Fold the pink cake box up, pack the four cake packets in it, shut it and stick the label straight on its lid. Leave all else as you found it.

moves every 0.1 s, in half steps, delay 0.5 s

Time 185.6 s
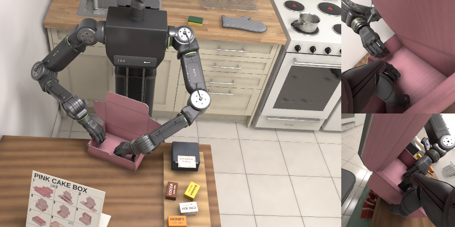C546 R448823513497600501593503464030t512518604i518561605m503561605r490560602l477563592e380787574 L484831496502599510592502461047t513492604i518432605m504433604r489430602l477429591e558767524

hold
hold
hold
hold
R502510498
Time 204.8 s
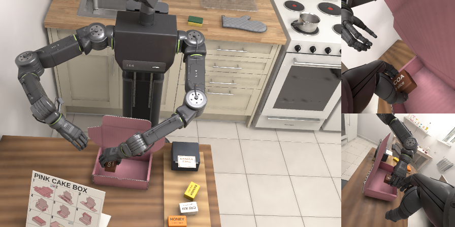C546 R436784475507598516592500460060t512503605i517575605m503575605r490576602l477578591e380748542 L471812470495600506599506489039t512487604i517435605m503435605r489435602l477434592e551755510

Lt499500500i500501500m500500501r500499500l500499500
Lt499501500i500499500m500499500
Lt499502500i500499500m500498500r500498500l500497500
L502500502t500502500i500498500r500497500l500497500
Lt500502500i500497500m500497500r500497500l500496500
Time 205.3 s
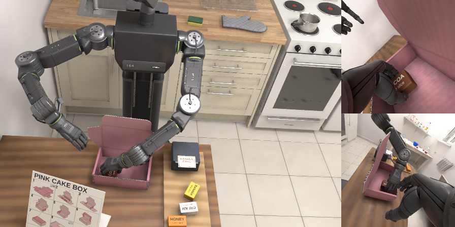C546 R436784475507598516592500460060t512503605i517575605m503575605r490576602l477578591e380748542 L471827470495600506599506489039t512487604i517435605m503435605r489435602l477435592e546764513

Lt500507500i500493500m500493500r500492500l500492500
Lt500506500m500494500r500494500
Lt501504500
hold
hold
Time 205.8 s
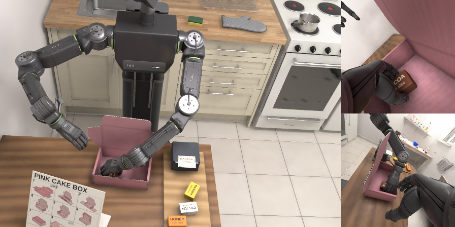C546 R436784475507598516592500460060t512503605i517575605m503575605r490576602l477578591e380748542 L471830470495600506599506489043t512489605i517433605m503433605r489433602l477433592e545765514

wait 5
L502456502e513472487
L502416502
L504384502
L512380503500498500500
L538398494500490500500
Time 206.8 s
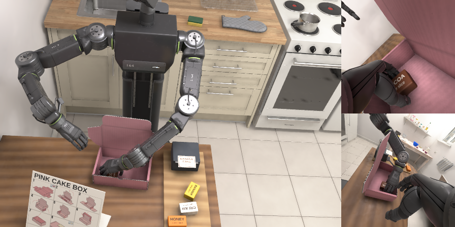C546 R436784475507598516592500460060t512503605i517575605m503575605r490576602l477578591e380748542 L471830470495600506599506489056t513495605i518426605m503426605r489426602l477425592e545765514

L569422482500480502500e578456495
L604450472498472504500e602466506
L626466465498466504500
L638478462496462504500
L640480462496462504500
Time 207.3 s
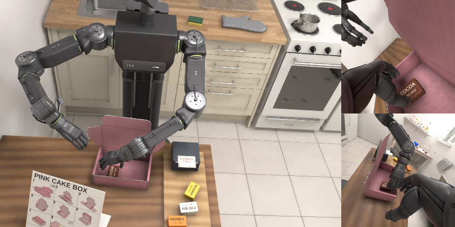C546 R436784475507598516592500460060t512503605i517575605m503575605r490576602l477578591e380748542 L472813470495600505599505490056t513495605i517426605m503426605r489426602l477425592e551757510

L641482460496462504500
L641482460496460506500e590484539
L635484460496458504500e580484541
L627484457496456504500t500503500i500497500m500497500r500497500l500497499e568484538
L609490454496452504500e550488531
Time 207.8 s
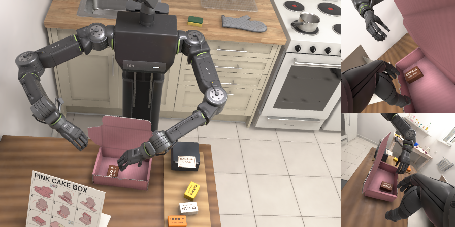C546 R437784475507598516592500460060t512503605i517575605m503575605r490576602l477578591e380748542 L491804464493600502599507508056t513495605i517426605m503426605r489426602l477425592e571750512

L591494449496446504500
L567498444496440502500
L548502439496434502500
L534504436496430502500
L526506433494428502500
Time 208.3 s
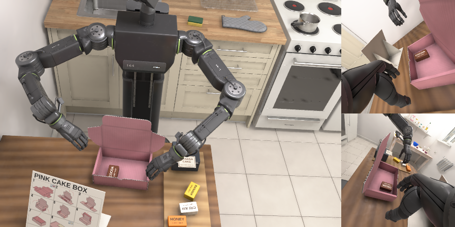C546 R437784475507598516592500460060t512503605i517575605m503575605r490576602l477578591e380748542 L518801455490599496593511536057t513496605i517426605m503426605r489425603l477424592e590747520

L522506433494428502500
L522506433494428502500
L520504433494426502500
L522506431494426502500e444518471
L522508433492428502500e436522468
